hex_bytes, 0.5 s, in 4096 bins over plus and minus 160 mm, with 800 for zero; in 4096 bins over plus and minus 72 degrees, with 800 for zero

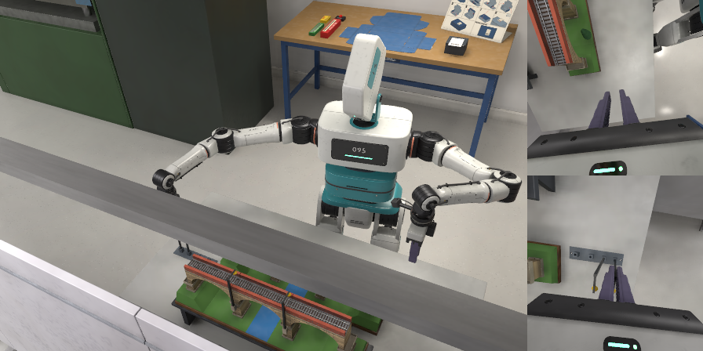R -442 1319 1258, -1 100 -2, -88 0 48, 6. L 399 1221 998, 0 100 0, 48 0 88, 21. Base. Camera 1444, -5 64 76, 100 8 0

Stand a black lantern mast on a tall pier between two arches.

800800800800800800FB2800800800800800800D50800800800
